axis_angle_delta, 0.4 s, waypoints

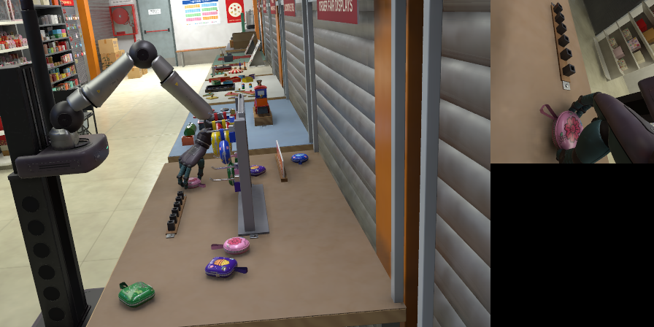R 472 16 21, -19 17 -97, -65 -76 0, 61, tips 15 9 125, 24 86 126, 6 86 125, -10 40 61, -21 40 55. Base. Camera 702 -1714 617, -1 95 -30, 100 -1 -9

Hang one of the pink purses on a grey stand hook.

position: -1.4 -2.9 5.1; rotation: 0.27 -0.93 0.25 14.9; gripper: 4.7; thumb: 0.1 1.2 -0.1; index: -0.1 -0.6 0.0; middle: 0.0 -0.7 -0.1; ring: 0.0 0.1 -0.5; little: 0.0 0.1 -0.3
base: 0.0 0.0 0.0
